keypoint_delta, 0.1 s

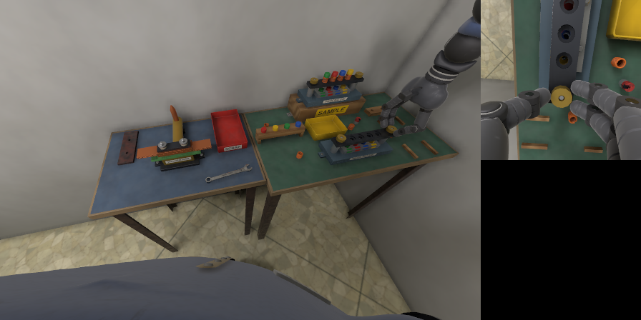R 541 447 478, 1 100 1, -24 -1 97, 26, tips 0 -25 176, 15 23 178, -15 24 178. Base. Camera 555, 0 80 60, 100 1 0

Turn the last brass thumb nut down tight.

R502500501518499504479499495t500500500i500502500m500501500
